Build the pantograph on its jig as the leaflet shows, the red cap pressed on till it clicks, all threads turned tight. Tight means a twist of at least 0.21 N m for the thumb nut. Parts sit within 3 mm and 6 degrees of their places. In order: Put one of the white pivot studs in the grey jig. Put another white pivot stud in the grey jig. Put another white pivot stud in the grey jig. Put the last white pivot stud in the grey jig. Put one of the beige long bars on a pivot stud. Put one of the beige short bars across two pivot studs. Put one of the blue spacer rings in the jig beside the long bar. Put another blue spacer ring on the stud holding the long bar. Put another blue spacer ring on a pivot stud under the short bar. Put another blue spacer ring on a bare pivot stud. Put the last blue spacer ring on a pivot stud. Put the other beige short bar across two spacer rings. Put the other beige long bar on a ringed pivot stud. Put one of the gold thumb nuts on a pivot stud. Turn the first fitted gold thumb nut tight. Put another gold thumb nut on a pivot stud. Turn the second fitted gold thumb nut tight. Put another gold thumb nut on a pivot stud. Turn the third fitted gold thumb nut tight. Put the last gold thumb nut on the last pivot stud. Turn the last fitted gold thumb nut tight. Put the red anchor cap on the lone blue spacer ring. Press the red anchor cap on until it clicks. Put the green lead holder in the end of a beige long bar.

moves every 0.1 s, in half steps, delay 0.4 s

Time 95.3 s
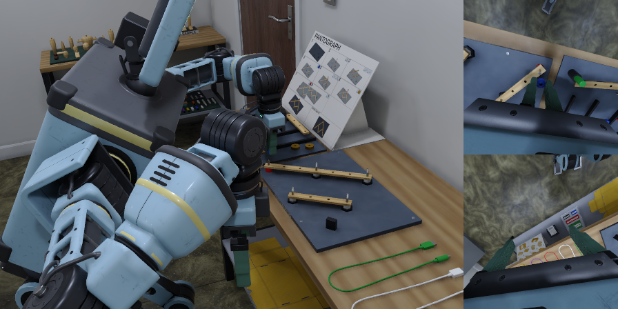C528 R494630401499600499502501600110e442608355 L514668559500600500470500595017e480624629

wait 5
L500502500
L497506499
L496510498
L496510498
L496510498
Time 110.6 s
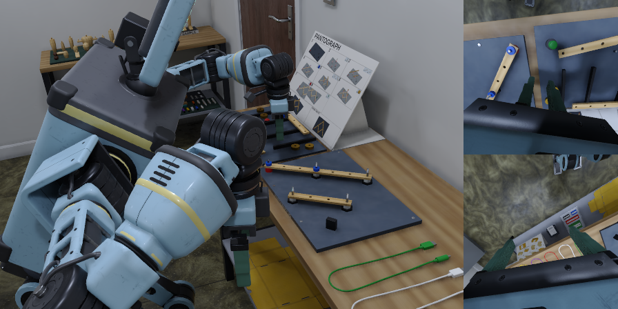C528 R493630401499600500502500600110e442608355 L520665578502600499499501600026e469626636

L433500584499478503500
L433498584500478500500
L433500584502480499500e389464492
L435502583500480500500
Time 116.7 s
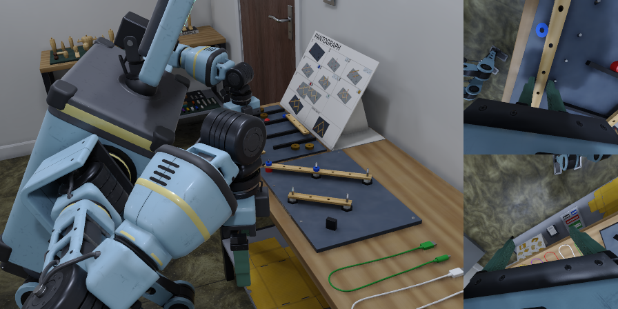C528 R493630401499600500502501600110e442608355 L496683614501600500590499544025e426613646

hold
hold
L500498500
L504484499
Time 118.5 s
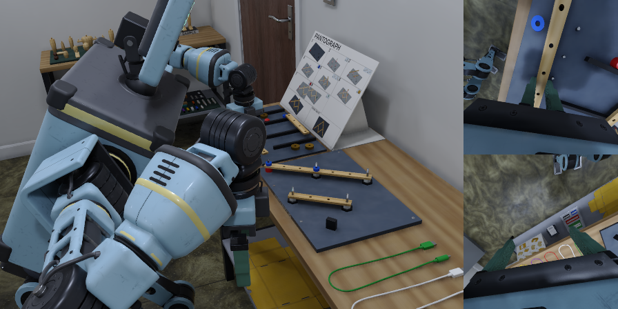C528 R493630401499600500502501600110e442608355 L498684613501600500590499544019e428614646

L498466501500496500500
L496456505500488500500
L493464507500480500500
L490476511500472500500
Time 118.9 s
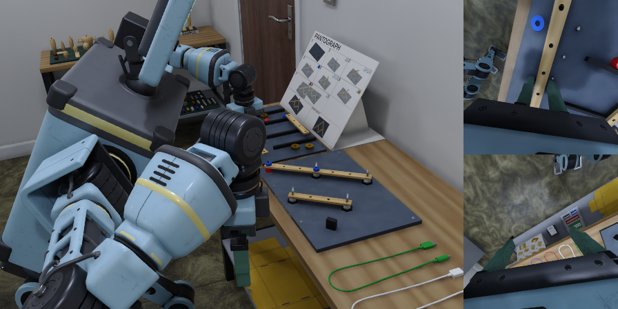C528 R493630401499600500502501600110e442608355 L498684613501600500590499544028e428614646

L489484512500468500500e484500498
L489490512500468500500
L489492512500468500500
L490494514500468500500
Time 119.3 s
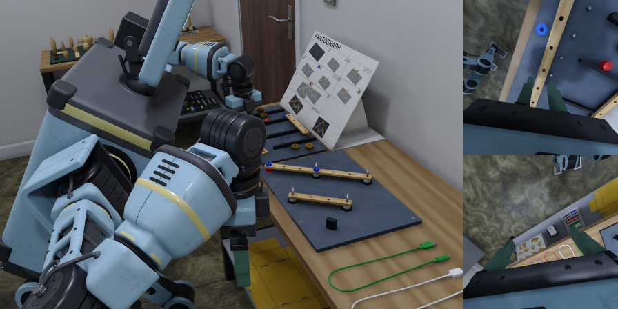C528 R493630401499600500502501600110e442608355 L497676614501600500586499551028e426613646

L490496514500468500500
L489496512500468500500
L487496513500466500500
L487498513500466500500
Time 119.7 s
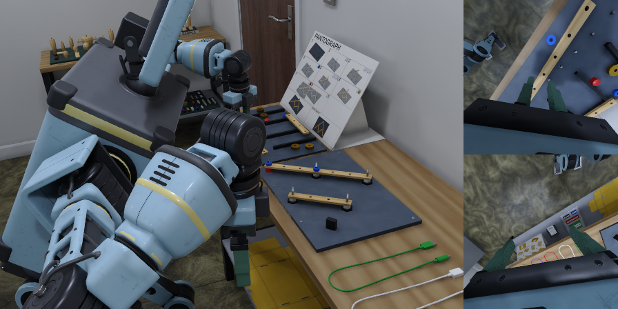C528 R493630401499600500502501600110e442608355 L495673617501600500571499570028e422612646

L487500513500466500500
L487500513500466500500
L487500513500466500500
L487500513500466500500e483500497
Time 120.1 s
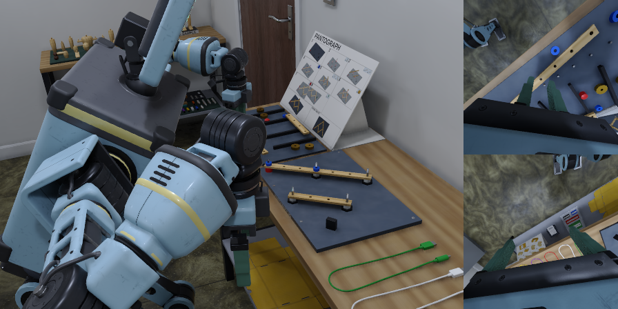C528 R494630401499600500502501600110e442608355 L492672620501600500551500586028e418610645

L487500513500468500500
L490500514500468500500
L490500514500468500500
L489502512500468500500
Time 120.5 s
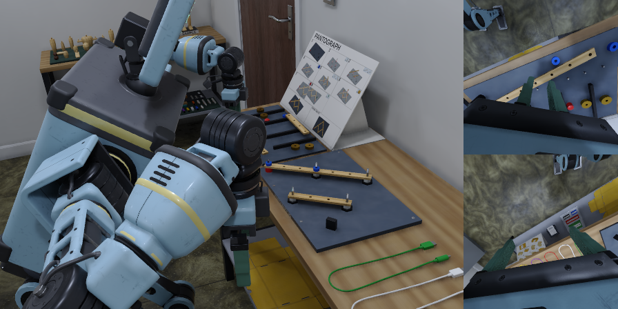C528 R493630401499600500502501600110e442608355 L489672623501600500527500596028e415608644

L488502510500470500500
L489502512500470500503
L490502511500472500500
L490502511500472500500
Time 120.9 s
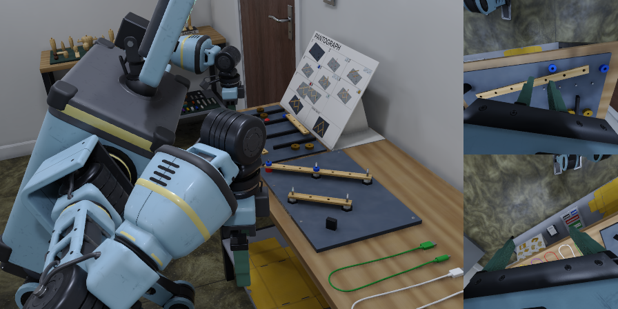C528 R493630401499600500502501600110e442608355 L487672626501600500503500600028e411608643

L489502509500474500500e486502497
L489502509500474500500
L492504510500476500500
L494506509501480502500
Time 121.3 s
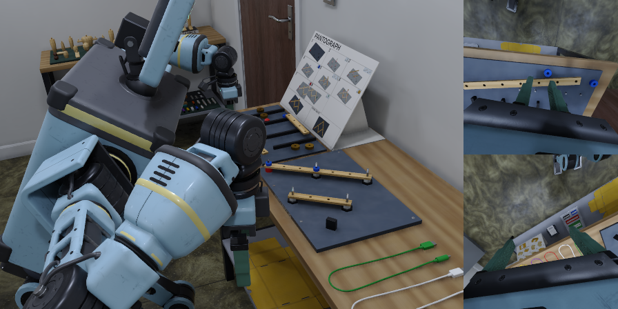C528 R493630401499600500502501600110e442608355 L485673628501600500480501598031e408606643

L494508506500486500500
L497506502
L498504501500498500500
hold
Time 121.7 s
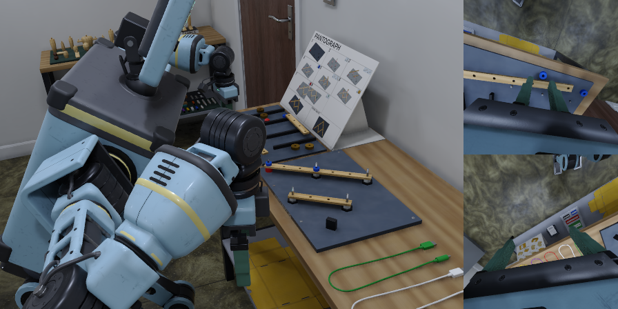C528 R493630401499600500502501600110e442608355 L483673630501600500461501592031e406606642

hold
hold
hold
hold
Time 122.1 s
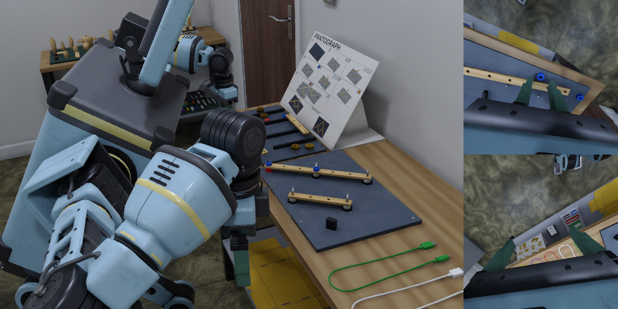C528 R493630401499600500502501600110e442608355 L482675631501600500455501589031e405605642

hold
L501514502
L501528502
L500532500
L500530500
L500524500
L500516500
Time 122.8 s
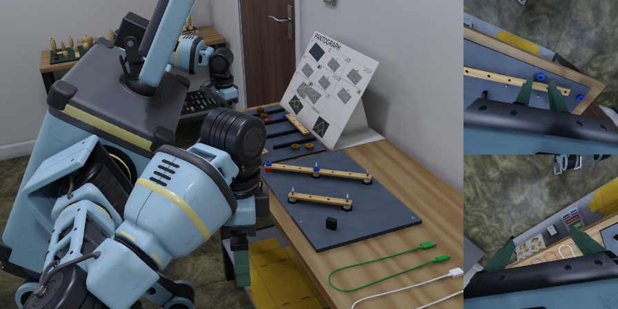C528 R493630401499600500502501600110e442608355 L482676631501600500455501589031e406605642

hold
hold
L500500500500500500469
hold
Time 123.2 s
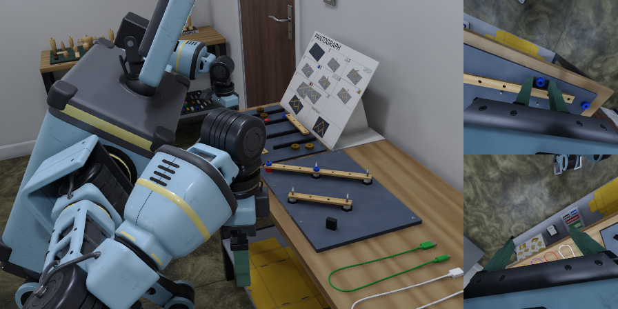C528 R493630401499600500502501600110e442608355 L482682631501600500455501589031e408606642

hold
hold
L500496500
L500474500
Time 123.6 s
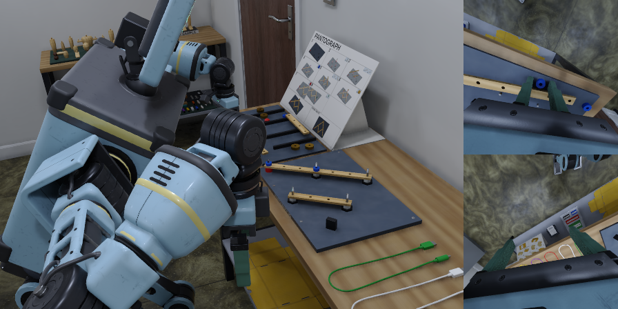C528 R493630401499600500502501600110e442608355 L482683631501600500455501589030e408606642

L501448497e483500497
L505428489e489504498
L509422477
L521442448
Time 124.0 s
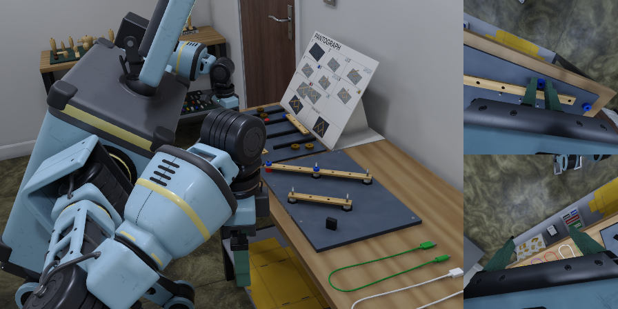C528 R493630401499600500502501600110e442608355 L482683631501600500455501589016e408606642

L534468418
L541490402
L541498399
L542502396
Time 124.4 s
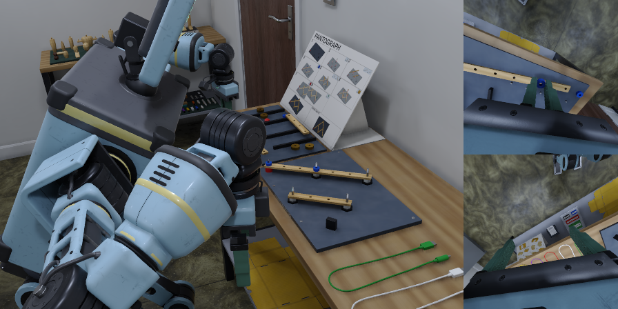C528 R493630401499600499502501600110e442608355 L483669629501600500455501589016e406606642

L542502396
L542502396
L542500396e625546483
L540500397e627538467
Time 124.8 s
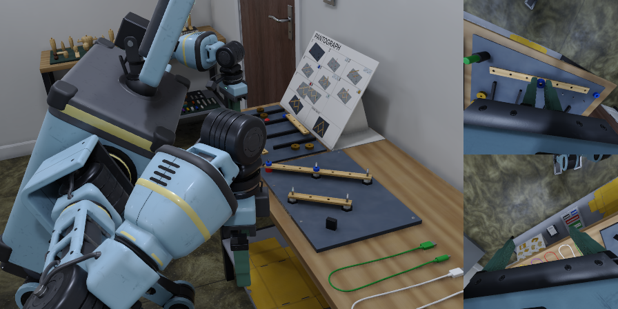C528 R494630401499600499502501600110e442608355 L491665609501600500455500589016e421610645

L543500398e625534456
L542502396e621532444
L540502397
L540500397
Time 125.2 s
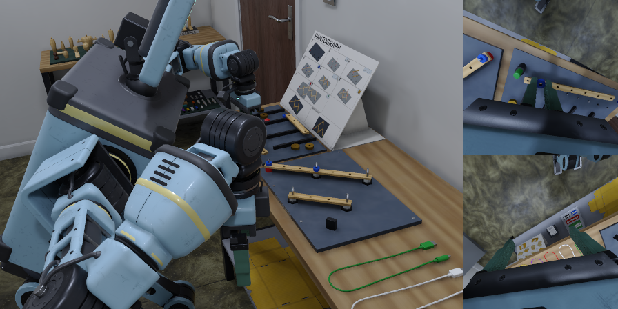C528 R494630401499600499502501600110e442608355 L499665586501600500455501589016e448620644

L542502396e597506422
L542500396e587490421
L542500396e580484414
L540500397e570480413
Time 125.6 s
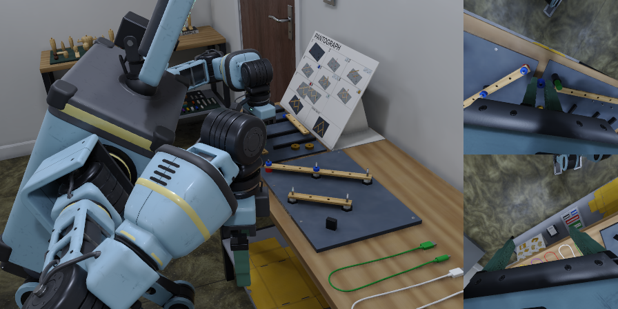C528 R494630401499600499502501600110e442608355 L508665564500600500455500589016e475627632

L539500400e560478413
L536502409e547488419
L532506424
L521510448
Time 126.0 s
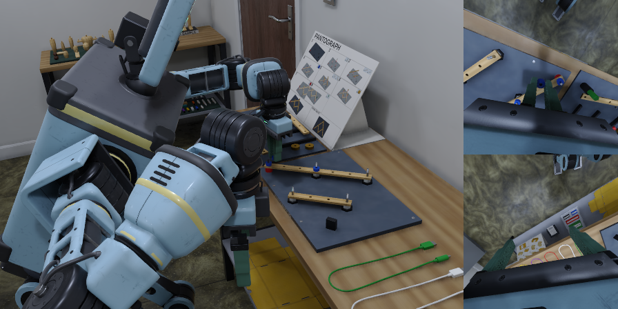C528 R494630401499600499502501600110e442608355 L517665541500600500455500589016e494627614

L512514471
L506510487
hold
hold
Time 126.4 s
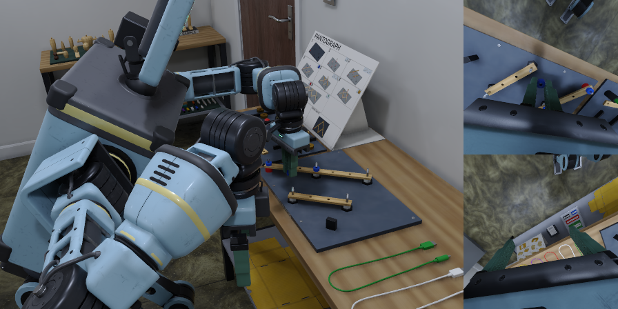C528 R494630401499600499502501600110e442608355 L525665521500600500455500589016e505624596

hold
hold
hold
hold
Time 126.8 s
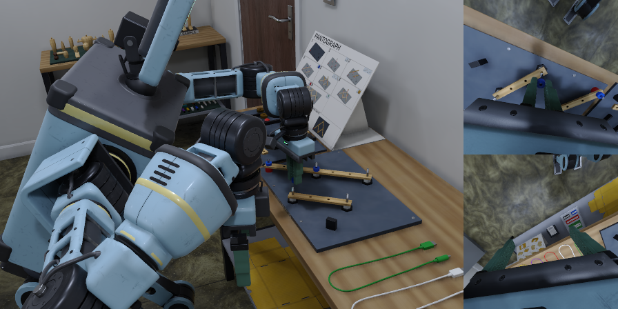C528 R493630401499600499502501600110e442608355 L526667517500600499455501589016e507625592

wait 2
L497502499
L496506498
L493508497
L493508497
L495510496497500499500
L496512498493500497500
L498512501492500496500
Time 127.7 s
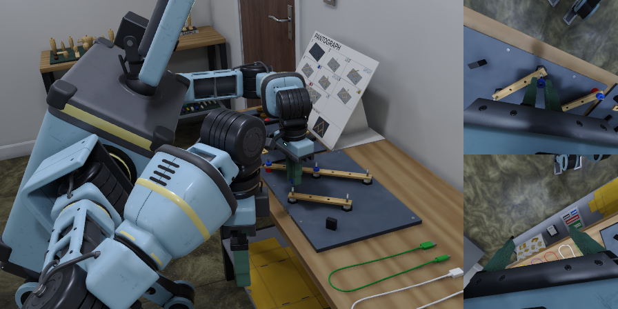C528 R493630401499600500502501600110e442608355 L526668517500600499455501589016e507625592

L501510502492500496500
L501508502489500495500
L498508501487500494500
L498510501489500495500
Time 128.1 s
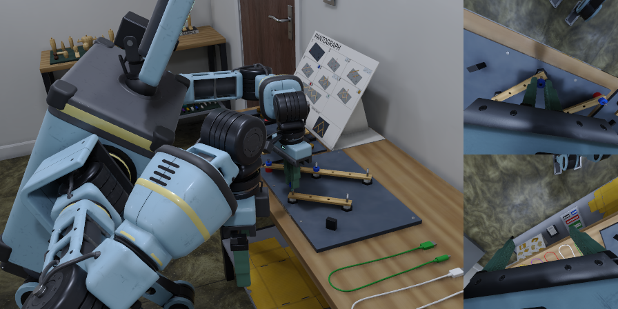C528 R494630401499600500502500600110e442608355 L525670516502600496455504589016e506627593

L498510501493500497500
L500512500
L502512499507500503500
L502510499514500507500
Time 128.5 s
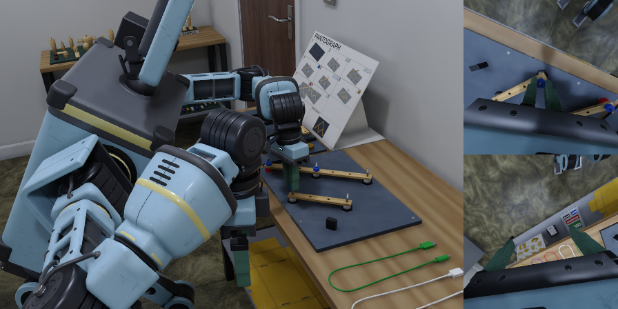C528 R494630401499600500502500600110e442608355 L524672516505599488455513589016e504630597

L502508499517500508500
L499508498516500506500
L500508500509500503500
L500506500
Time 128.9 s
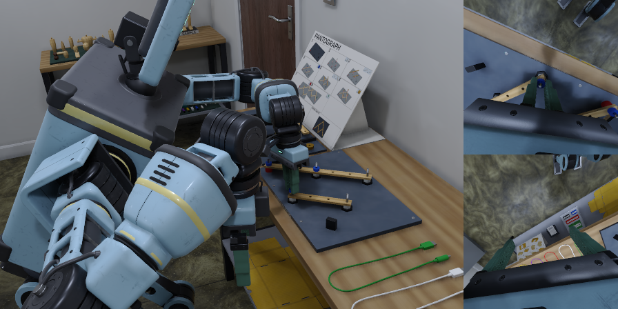C528 R493630401499600499502501600110e442608355 L525675516505599490455511589016e503631598

L500504500
L500502500
hold
hold
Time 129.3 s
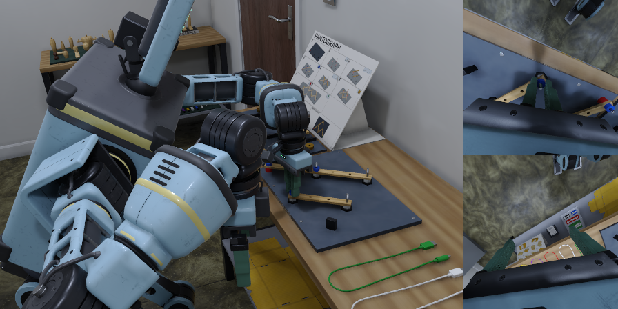C528 R493630401499600499502501600110e442608355 L525676516501600499455501589016e506630592

L500500500501500502510
hold
L500500500500500500500
hold
L500494500
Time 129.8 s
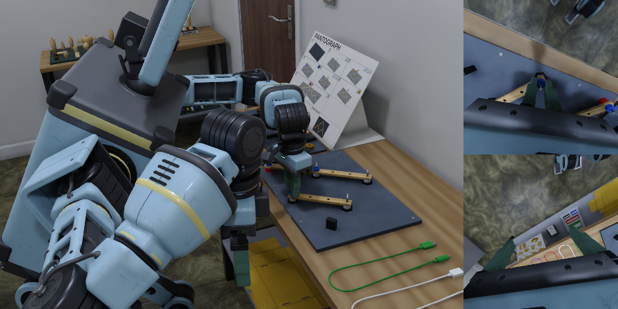C528 R493630401499600500502501600110e442608355 L525677516501600499455501589016e506631592

L498472501507500503500e508476490
L499448510512502507500e512454485
L502444539514508507500e502438511
L503454570511514505500e487448542
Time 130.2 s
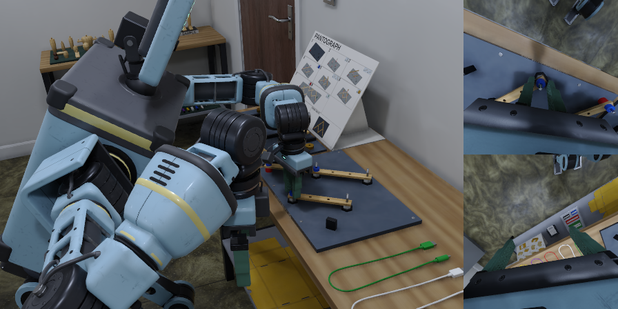C528 R493630401499600499502501600110e442608355 L525677516500600499455501589026e506631592

L503474596505518504500e470474570
L505492607501520502500e456494586
L506500611500522500500e449500586
L505502609502522499500e444498582
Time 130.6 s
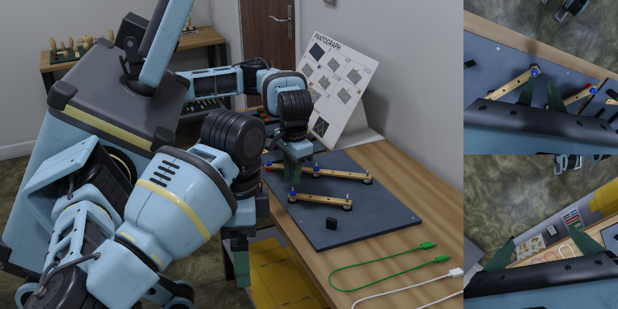C528 R494630401499600500502500600110e442608355 L525667522497600508459492591026e507622592

L505500609502522499500
L506500611501522502500
L506500611501522502500
L506500611500522500503
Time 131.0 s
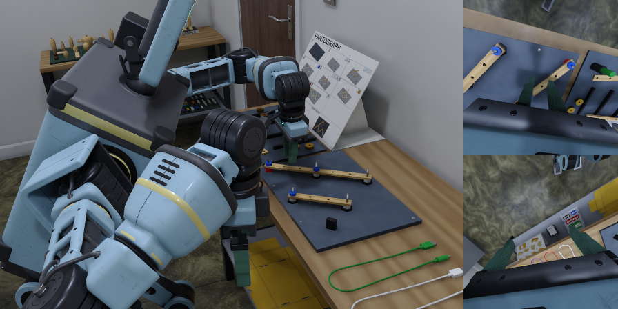C528 R494630401499600500502500600110e442608355 L526665545498600509474491596026e498619609

L505500609502522499500
L505500609502522499500
L507500608500522500500
L507500608500522500500
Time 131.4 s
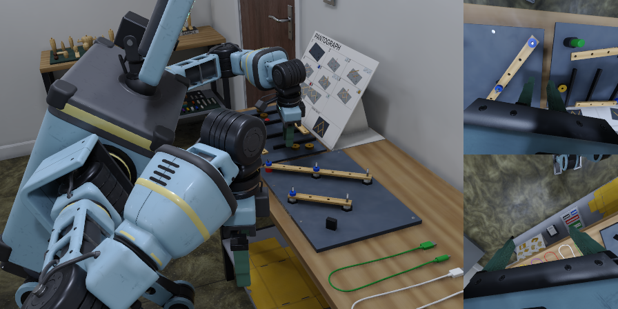C528 R494630401499600500502500600110e442608355 L528665569499600510490490599026e485619625

L506500611502522499500
L506500611503522501500
L505500609501522502500
L507500608500522500500
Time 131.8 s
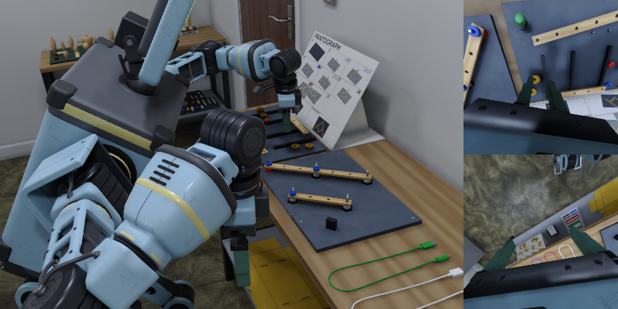C528 R493630401499600500502500600110e442608355 L529665593502600510506490599029e470619636

L505500609502522499500
L505500609502524499500
L507502608500522500500e481492508
L507508601500520500500
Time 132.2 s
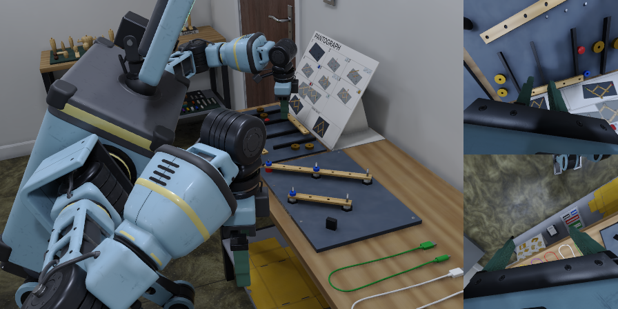C528 R493630401499600500502500600110e442608355 L530665618503599510523490597029e458619641

L504522583502518499500
L502538561502514499500
L502540532
L502530511
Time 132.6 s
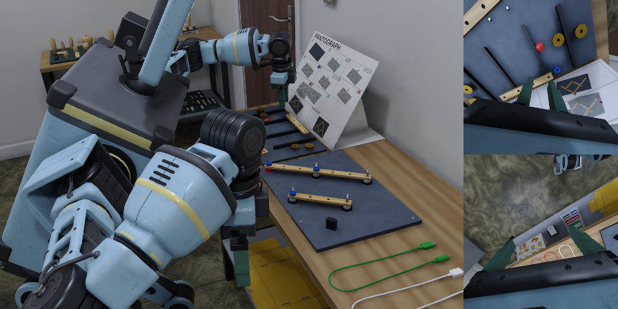C528 R493630401499600500502500600110e442608355 L532665641505599509538489592029e452618643

L502516499
hold
hold
hold
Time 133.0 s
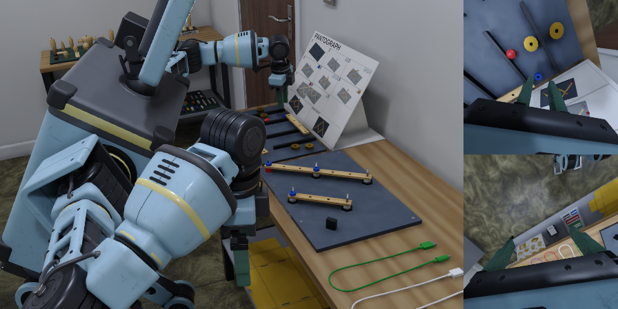C528 R493630401499600499502501600110e442608355 L533673653506599509545489588029e451619643

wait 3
L500492500500508500500
L502486499501516502500
L502486499500522500500
L502490499500528500500
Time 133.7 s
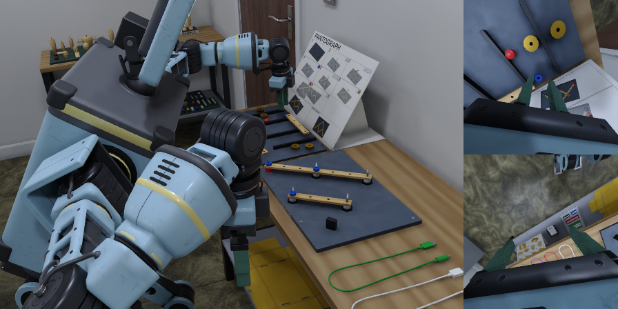C528 R493630401499600500502501600110e442608355 L533674652506599510545488588029e451619643

L502494499500532500500
L502498499500534500500
L502500499500534500500
L502500499500532500500
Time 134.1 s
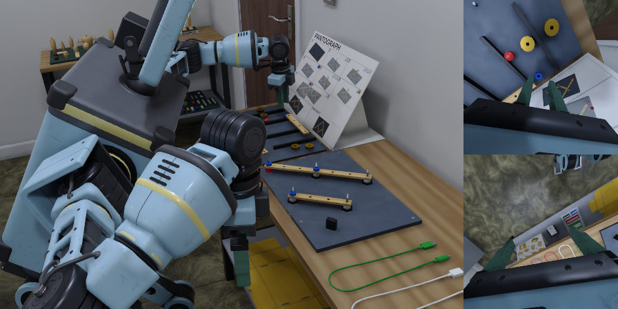C528 R494630401499600500502501600110e442608355 L533671652507599509556488582029e451619643

L502500499500532500500
L502500499500532500500
L502502499500530500500
L502504499500530500500
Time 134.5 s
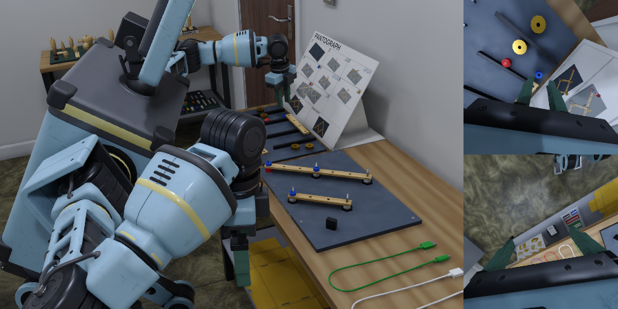C528 R493630401499600500502501600110e442608355 L533671652509599507575488565029e450619643

L502506499500526500500
L500506500500522500500
L500508500500516500500
L500510500500510500500
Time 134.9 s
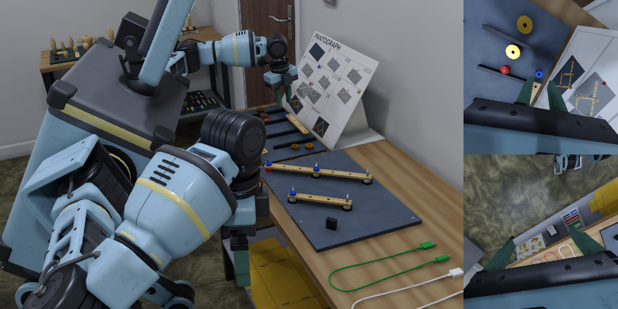C528 R493630401499600500502501600110e442608355 L534671652511599505588488545029e450619643

L500506500500506500500
L500502500
hold
hold
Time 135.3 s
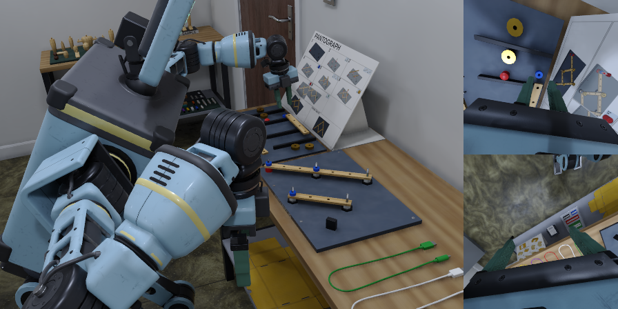C528 R493630401499600500502501600110e442608355 L534673652512599504594488531029e450619643

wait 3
L500514500
L500530500
L500536500
L500534500
L500524500
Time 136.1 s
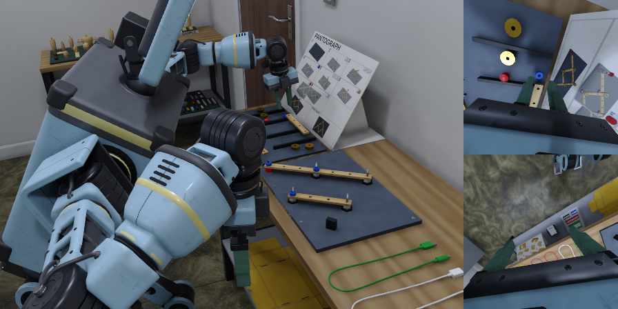C528 R493630401499600500502501600110e442608355 L534673652512599504595488530029e450620643

L498516501
hold
L500502500
L500500500500500500471
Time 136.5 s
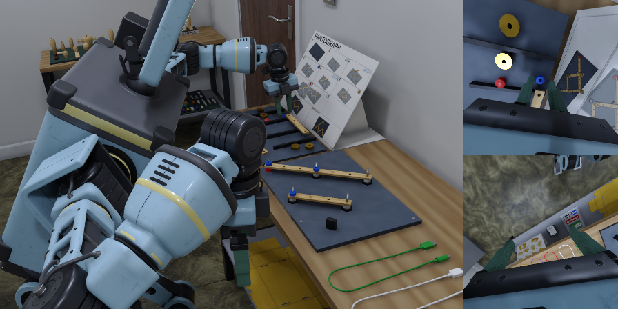C528 R494630401499600500502501600110e442608355 L534680652512599504595488530029e450621643

hold
hold
hold
L500496500
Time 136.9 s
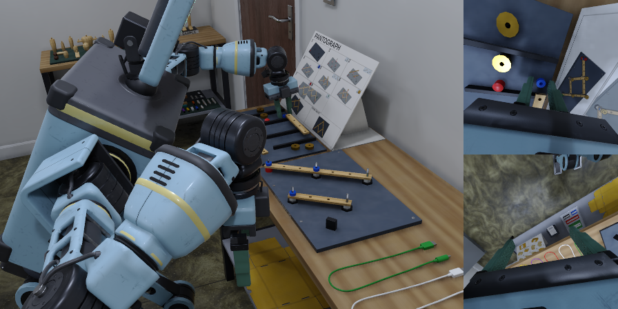C528 R493630401499600500502501600110e442608355 L534682652512599504595488530029e450621643

L500476500499500506500
L499450498498500508500e516484499
L502432489496498512500e522484493
L506424477496496512500e531486492
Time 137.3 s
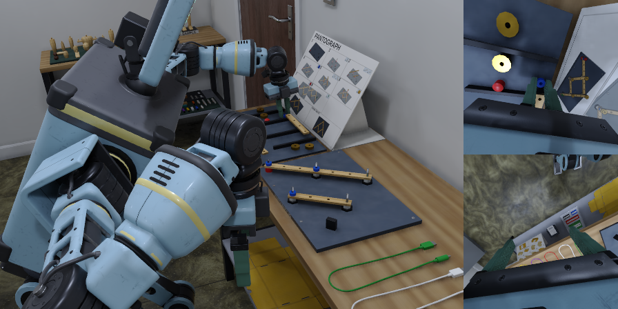C528 R493630401499600500502501600110e442608355 L534682652512599504595488530016e450621643

L518444450497488509500
L529466424497482507500
L537486406499478503500
L539498403500476500500
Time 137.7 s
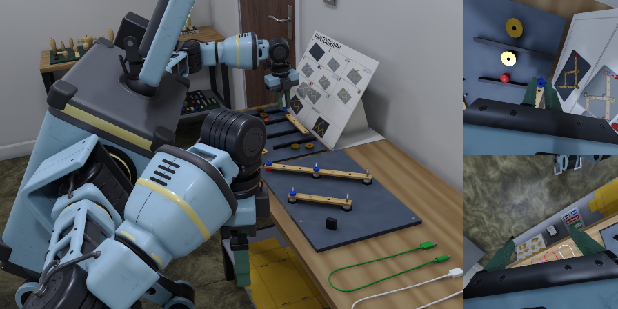C528 R493630401499600499502501600110e442608355 L534673651507600502595493530016e453619643

L539502403500478500500
L539500403498478501500
L539500400498476501500e552494470
L539502400499476498500e553498468
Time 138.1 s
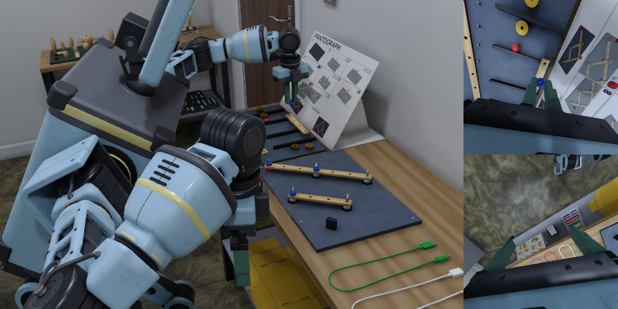C528 R493630401499600499502501600110e442608355 L539664636501600501591498542016e461618640

L541500402499476498500e558498462
L539502403500476500500
L539500403500478500500
L539500403499478498500
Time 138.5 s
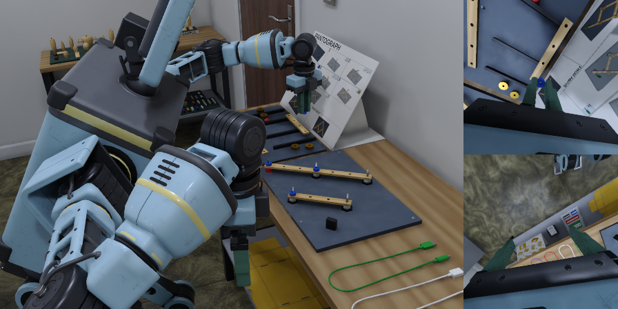C528 R494630401499600499502501600110e442608355 L547664614501600500582499557016e472618634

L539500403499476498500
L539500403500476500500
L539500400500478500500
L539500400500478500500e552494423
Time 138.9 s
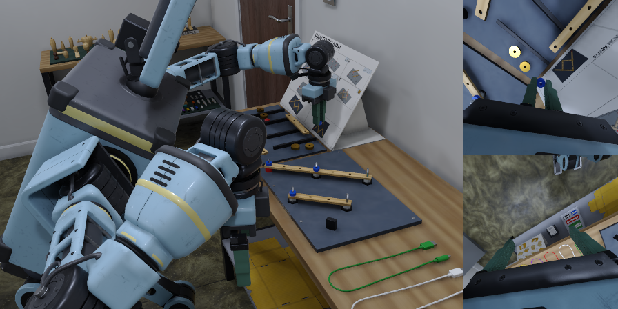C528 R494630401499600499502501600110e442609355 L556664593501600500571499571016e485618625

L541500402499476498500e547488422
L539500403499476498500
L537502404500478500500
L540498404502478499500
